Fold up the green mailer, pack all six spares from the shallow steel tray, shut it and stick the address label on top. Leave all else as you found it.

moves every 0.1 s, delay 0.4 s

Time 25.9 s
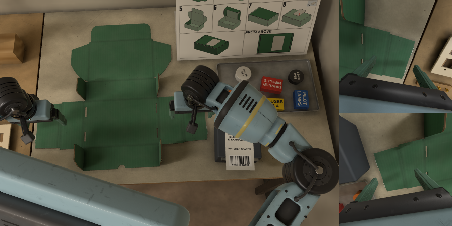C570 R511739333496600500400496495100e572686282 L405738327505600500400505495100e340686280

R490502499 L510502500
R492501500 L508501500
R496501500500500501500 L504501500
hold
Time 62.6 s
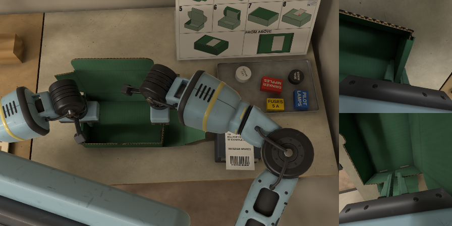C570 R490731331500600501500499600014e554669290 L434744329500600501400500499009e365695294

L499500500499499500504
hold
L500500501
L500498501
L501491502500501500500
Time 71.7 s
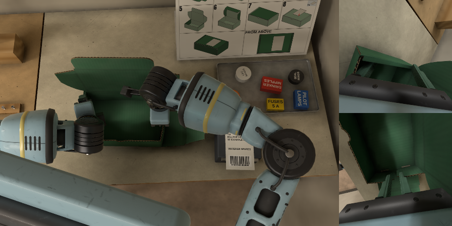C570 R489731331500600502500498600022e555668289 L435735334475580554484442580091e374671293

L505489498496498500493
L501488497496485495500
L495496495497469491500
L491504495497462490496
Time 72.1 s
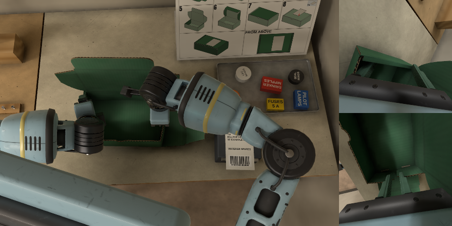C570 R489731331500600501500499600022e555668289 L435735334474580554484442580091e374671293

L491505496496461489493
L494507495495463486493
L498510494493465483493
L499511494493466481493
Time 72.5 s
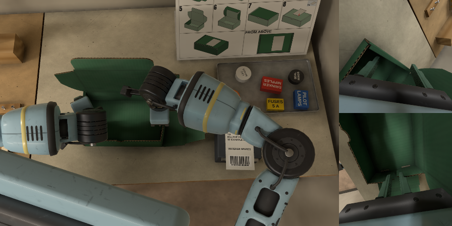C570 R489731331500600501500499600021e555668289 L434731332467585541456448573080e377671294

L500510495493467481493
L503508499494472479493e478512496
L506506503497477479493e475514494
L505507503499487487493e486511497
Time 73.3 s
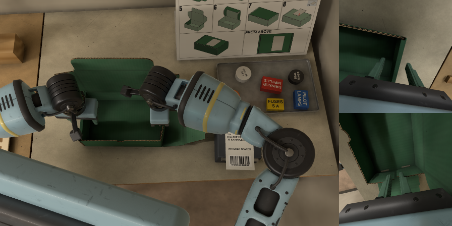C570 R489731331500600501500499600021e555668289 L433738329499600500400499503052e366683293

hold
hold
hold
hold
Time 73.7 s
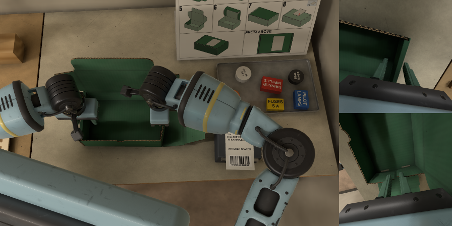C570 R489731331500600501500499600021e555668289 L434739329500600500400500501040e365685293

hold
L500501502
L500502502
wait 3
L500501502500500500494
L500502503
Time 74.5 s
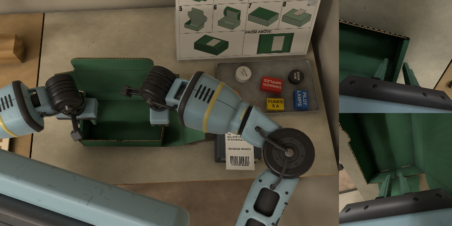C570 R489731331500600501500499600021e555668289 L434740329500600500400500501040e365685293

L501502502500500500494
L501501501500500500494
L500501501500500500494
L500501501500500500494
L500501501500500500494
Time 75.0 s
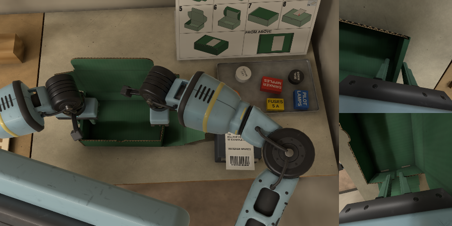C570 R489731331500600501500499600021e555668289 L434740330500600500400500501032e365685293

L500501501500500500494
L500500501500500500494
L500500501500500500494
L500500501500500500495
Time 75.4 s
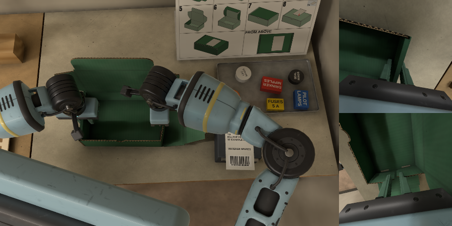C570 R489731331500600501500499600021e555668289 L434740330500600500400500501022e365685293

L501501501500500500497
hold
R501505501
R501491501 L502502501500500500497
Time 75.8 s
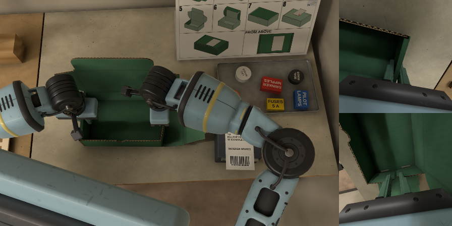C570 R489731331500600501500499600021e555668289 L434740330500600500400500501011e365685293

R503475501500500500503 L502504501
R510468500501500500503
R518470499501497501496
R523474500503484503500
R526477500506470506500e529500481
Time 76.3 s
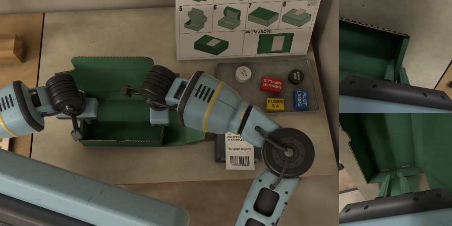C570 R490728331500600501500499600022e555667289 L434740330500600500400500501009e365685293

R529483502508461507500e534506478
R532489504509456508500e535515478
R533497506509455508500e532528482
R532502507509456508500e527541487
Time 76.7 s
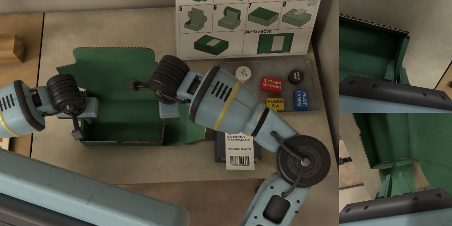C570 R498715331497600504483495598020e564665282 L434740330500600500400500501009e365685293

R532504508508457508500e520542491
R532504507508459507500e515531491
R529510506508463507500e510523491
R526519505507469506500
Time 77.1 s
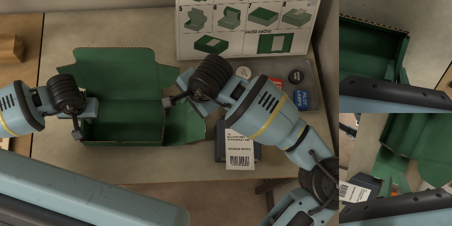C570 R510711332482598509434481573020e575671275 L434740330500600500400500501009e365685293

R518527504504480503500
R509532502
R504534501
R504535501500500500500
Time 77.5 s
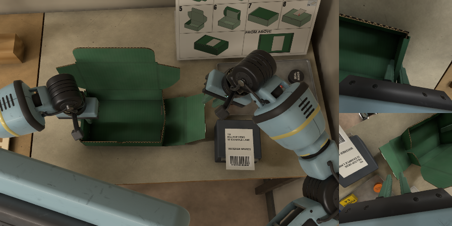C570 R525715334464593503408464513020e584688269 L434740330500600500400500501009e365685293

R502524501
R501510500
hold
hold
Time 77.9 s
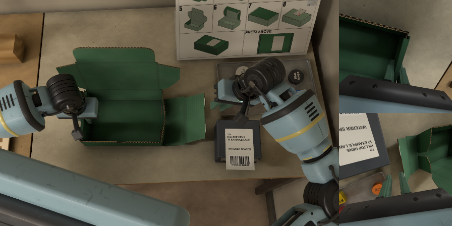C570 R529727335463593500407463501020e585692268 L434740330500600500400500501009e365685293

R490501500
R480502499
R476502498
R478500498e495496507
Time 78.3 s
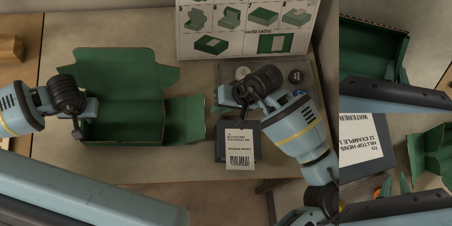C570 R530733335462593500407462501020e586695267 L434740330500600500400500501009e365685293

R480493497
R482486495
R482482494
R482483494500500500530
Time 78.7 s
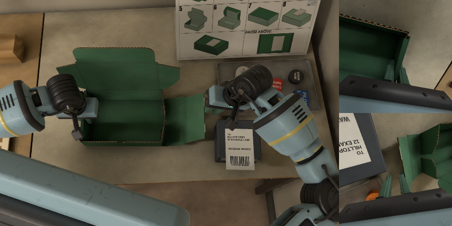C570 R521734334463593500407463501020e583694270 L434740330500600500400500501009e365685293

R478485494500500502500
R472490493499499503540
R468497494500499503538
R469502496500500501500
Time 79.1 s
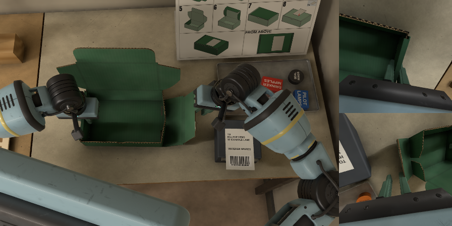C570 R515729333463593501407463501020e582692272 L434740330500600501400500502009e365685293

R481503498
hold
R500501501
hold
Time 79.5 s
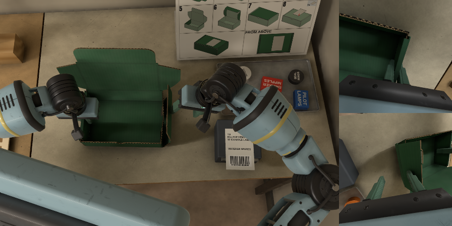C570 R503724330460591501409460501067e578691276 L434740330500600501400500502009e365685293

hold
hold
R486505500500500503500
R474510500500500506494
R475511500
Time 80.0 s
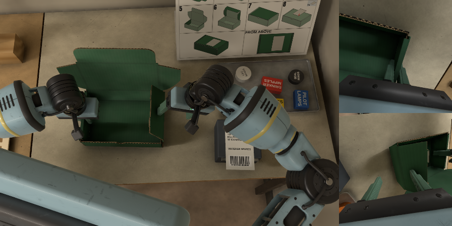C570 R498724330460591501409460501077e576691278 L434740330500600501400500502009e365685293

R482510500500500501494e493501506
R485508500500500498500
R487507500500500495494
R494512500500500488500
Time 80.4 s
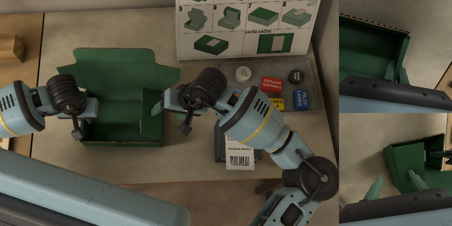C570 R491727330455589501411455501070e574693280 L434740330500600501400500502009e365685293

R500519501499500482494
R504527501499500477500
R507530501500500475494
R507518500500500480500
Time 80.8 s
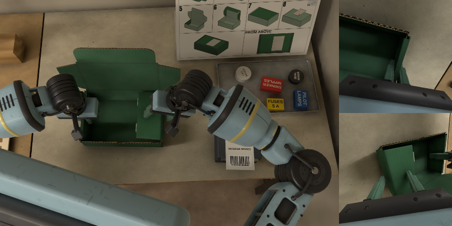C570 R486730330460592501408460501058e570693283 L434740330500600501400500502009e365685293

R506504500500500487494
R504499501
R502498501500500498494
hold
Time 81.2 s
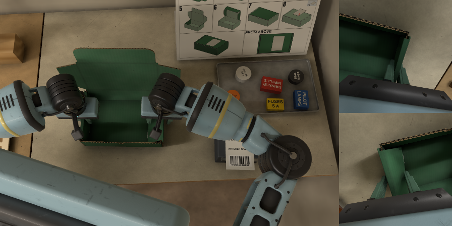C570 R487741330492600500400492501046e560691290 L434740330500600501400500502009e365685293

R501500500500500500494
R501500500
R501500500500500500494
hold
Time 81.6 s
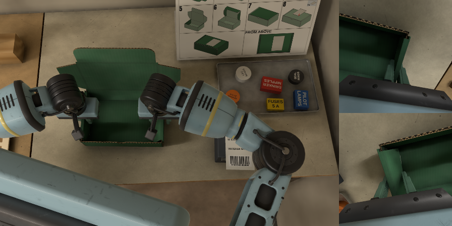C570 R489741330500600500400500501035e556689292 L434740330500600501400500502009e365685293

R501500500500500500494
hold
R501501500
R501506500500500499494
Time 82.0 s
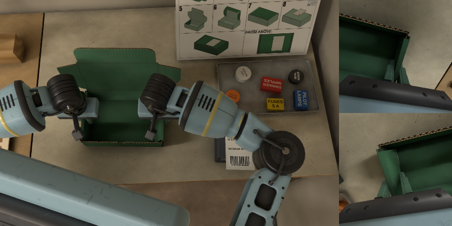C570 R489741330500600500400500501024e556689292 L435740330500600501400500502009e365685293

R502511500
R501514500500500498504
R501517501
R501519501
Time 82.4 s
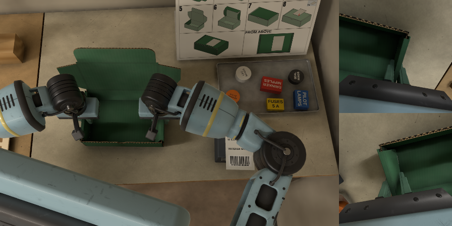C570 R489741330499600500400499502021e557689292 L435740330500600501400500502009e365685293

R501522501
R501525501
R501527500
R502529500
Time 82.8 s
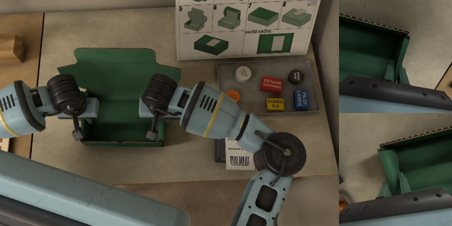C570 R489741330499600501400499502020e557689292 L435740330500600501400500502009e365685294

R501530500
hold
R502527500
R502526500498499499500
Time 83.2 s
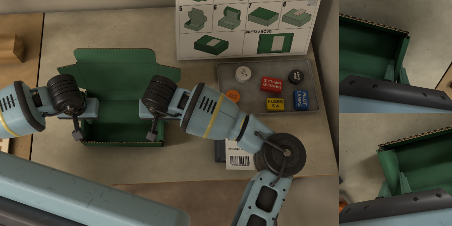C570 R489741330499600502400499502021e557690292 L434740330500600501400500502009e365685294

hold
hold
R501521500498500499504
R500515500499500500504
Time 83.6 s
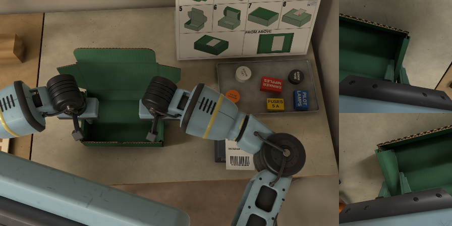C570 R489743330499600502400499502021e557691292 L434740330500600501400500502009e365685294

R500501502500500499504 L500501502
hold
R500501501500500499504
R499501500500500500504
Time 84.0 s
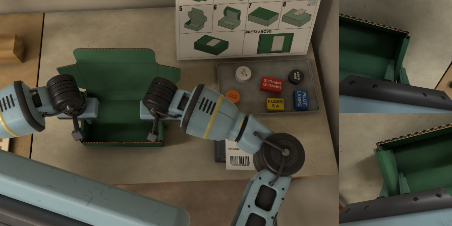C570 R489745330499600501400499501017e557692292 L434740330500600501400500501009e365685293

hold
R498502500500500500504 L501501500
R498501500500500500514
R498501500500499501512
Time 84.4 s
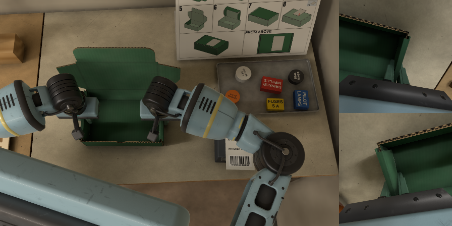C570 R490745331500600501400500502012e557692292 L434740330500600501400500502009e365685293

hold
hold
R500499500
R501496500
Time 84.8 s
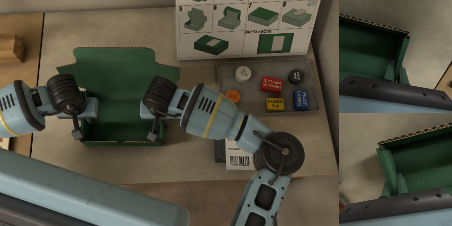C570 R490745331500600501400500502019e557691292 L434740330500600501400500502009e365685293

R502492500499500500500
R501490500
R500491500
R501494500
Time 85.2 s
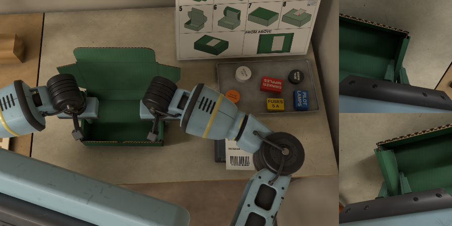C570 R489745331500600501400500501022e557692292 L434740330500600501400500502009e365685293

R502495500500500499494
R502496500
R501496500500500500495
R501496500
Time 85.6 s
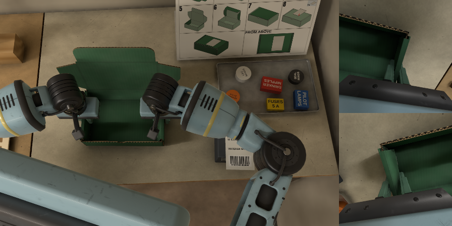C570 R490741331499600500400499501022e557690292 L435740330501600501400501501009e365685293

R501497500500500500497
hold
hold
R500499500500500499494
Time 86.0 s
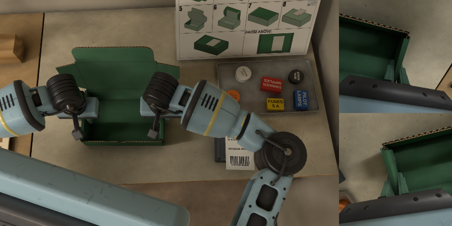C570 R490739331500600500400500501013e557689292 L435740330501600501400501502009e365685293

R500499500500500499494
hold
hold
R500499500500500502500
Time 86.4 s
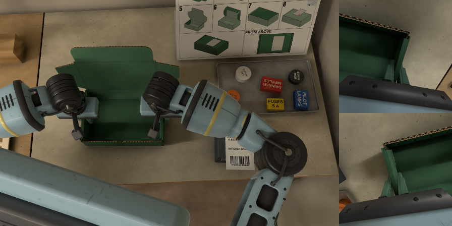C570 R490739331500600500400500501011e557689292 L435740330502600500400502502009e365685293

R500499500500500502504
hold
hold
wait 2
R500499500500500502490
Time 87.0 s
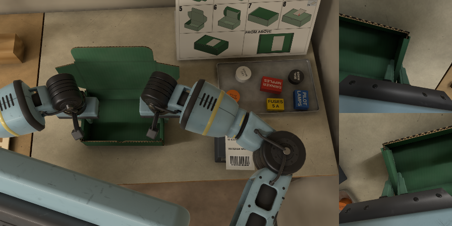C570 R490739331502600500400502502010e556689292 L435740330501600500400501502009e365685293

hold
hold
R500499500500500501500
R500499500500500500500
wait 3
R500501500
R500502501500500501500
R500503500
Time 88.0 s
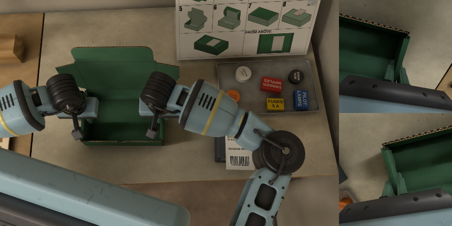C570 R490739331503600500400503502009e556688293 L435740330501600500400501502009e365685293

R500504500500500500500
hold
hold
hold
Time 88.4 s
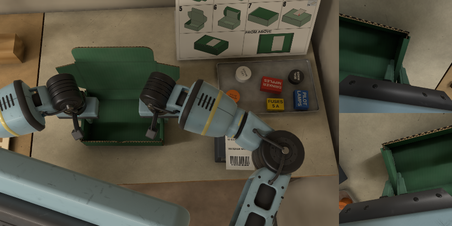C570 R490740331503600500400503502009e556689293 L435740330501600501400501501009e365685293

R500501500500500499505
hold
R500502500
R500504500
R500506500
R500508500
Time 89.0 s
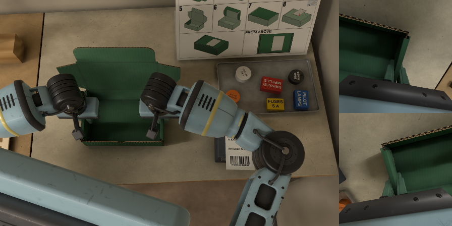C570 R490741331503600500400503501009e556689293 L434740330500600501400500501009e365685293

R500511500
R500513500
R500516500
R500518500
R500520500
R501522500
R501523500499500499506
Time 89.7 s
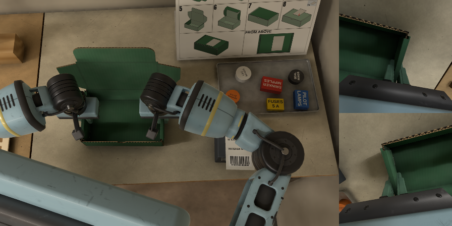C570 R490741331503600500400503501009e556690293 L434740330500600501400500501009e365685293

R501525500499500499504
R501520500
hold
hold
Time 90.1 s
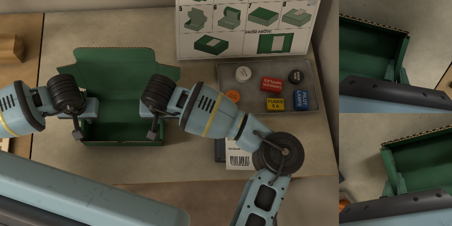C570 R490742331502600501400502501010e556690293 L434740330500600501400500501009e365685293

hold
R501509499 L501499501500500500521
R501501499499500499521 L501495501
R501498499 L500482501
R500493499 L500468501
R498475500 L500458500
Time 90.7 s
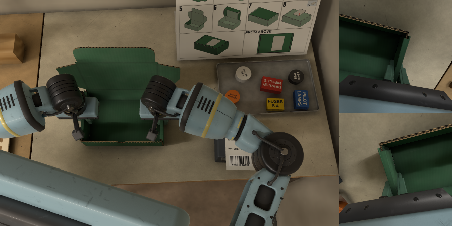C570 R490744331503600501400503501009e556691293 L434740330500600501400500501009e365685293

R498457501500500500530e495477501 L499454499
R499447500e495471500 L494454493
R504447500500502500500 L487458484500502500500
R521459500500514500500 L479467475500509500500
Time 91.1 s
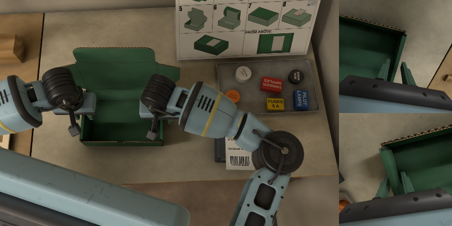C570 R490741331503600500400503501030e556690293 L434730330500600501400500501030e366681293

R539475500500528500500 L473477469499517500500
R550490501500538501500 L472480466499520500500e467493481
R555500501500544502500 L471481465500521500500e467484475
R556504501500545502500 L471481465500521500500e469485474
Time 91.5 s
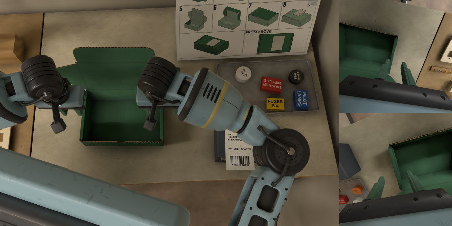C570 R491719331503600501400503505060e555680292 L430711325500600501400500504030e364672290

R556505501500544501500 L473482467499520500500e474493478
R555509502500540501500 L483489480499512501500
R550514502500534501500 L494498494499504501500
R534514502499520500500
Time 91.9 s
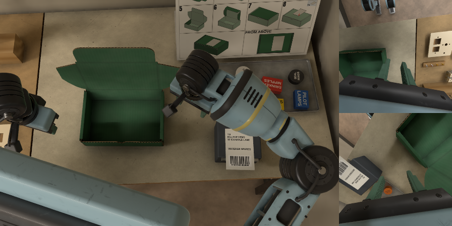C570 R514715331501600500421501561060e568678283 L417702311500600501406500534030e349667282

R517511501
R505506500
L500500500
hold
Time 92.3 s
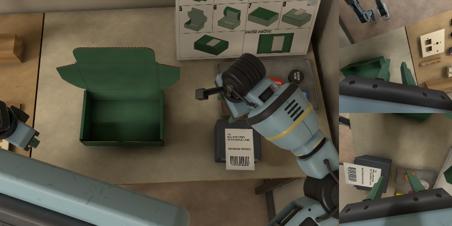C570 R537720331499600500465499594060e581682271 L411698304500600500412500547030e342665276

hold
hold
hold
R499500501 L499500500
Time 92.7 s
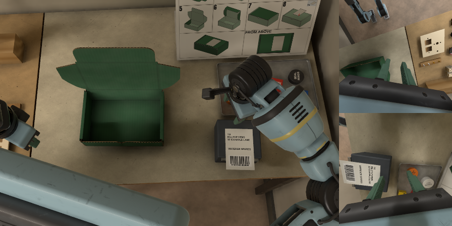C570 R539722331500600500467500594060e583683269 L411698304500600500412500547030e342665276

L499499500
hold
hold
hold
B504500499
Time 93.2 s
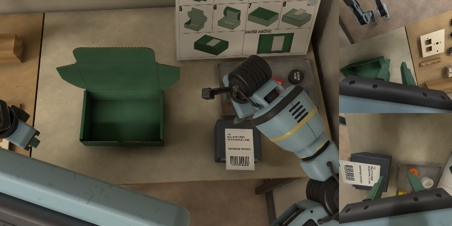C570 R539722331500600500467500594060e583683270 L411698304500600500412500547030e342665276

B517500496
L500501501 B533499493
B543498491
B543498491
B534499493
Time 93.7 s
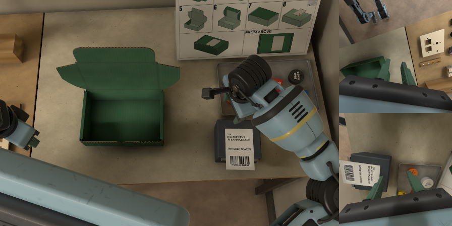C570 R539721332500600500467500594060e583683272 L411697305500600500412500548030e342665279

B518499496
R499497496
hold
hold
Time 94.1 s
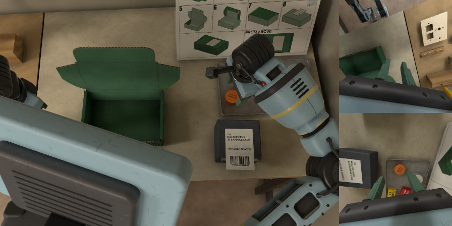C570 R542722347500600499469500595060e585683283 L414698323500600500413500549030e344665296

hold
hold
hold
hold
